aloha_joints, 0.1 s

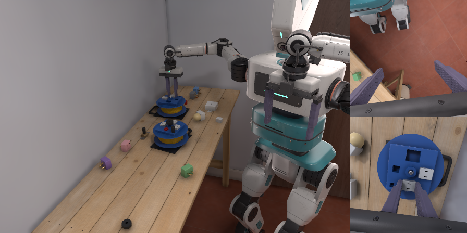R joints 84 129 -85 92 -87 90 -67, 98 -693 105, 0 0 -100, 49 -87 0, 31. L joints 141 40 -103 110 133 -97 68, 337 158 325, 0 0 -100, 0 100 0, 128. Torso joints 319. Base. Camera 1082 536 794, -55 -69 -47, -75 65 -7
[2.456, 0.703, -1.799, 1.916, 2.314, -1.694, 1.182, 1.00, 1.468, 2.251, -1.491, 1.600, -1.511, 1.571, -1.166, 0.24, 0.319, 0.000, 0.000, 0.000]

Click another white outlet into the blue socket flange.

[2.455, 0.703, -1.799, 1.917, 2.313, -1.693, 1.182, 1.00, 1.472, 2.255, -1.498, 1.601, -1.509, 1.563, -1.168, 0.36, 0.319, 0.000, 0.000, 0.000]
